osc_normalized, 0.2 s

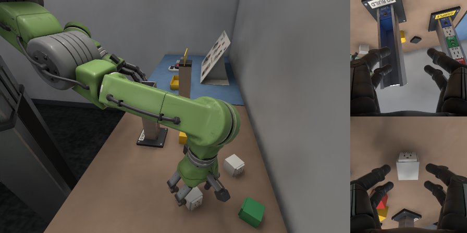R 292 -461 67, -1 12 -99, -100 1 1, 61, tips 18 -39 146, 18 38 146, -18 38 146, -18 -39 146. L 300 -86 205, 55 -47 -69, 76 63 17, 64, tips 18 40 147, 18 -40 147, -18 -40 147, -18 40 147. Base. Camera 127 -647 492, 42 68 -60, 85 -52 -1

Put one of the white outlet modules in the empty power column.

[-0.004, -0.001, -0.096, 0.000, 0.000, 0.000, 0.15, 0.000, 0.007, 0.000, 0.000, -0.010, 0.005, 0.000, -0.010, 0.005, 0.000, 0.014, 0.005, 0.000, 0.000, 0.000, 0.000, 0.000, 0.000, -0.03, 0.000, 0.000, 0.000, 0.000, 0.000, 0.000, 0.000, 0.000, 0.000, 0.000, 0.000, 0.000, 0.000, 0.000, 0.000]
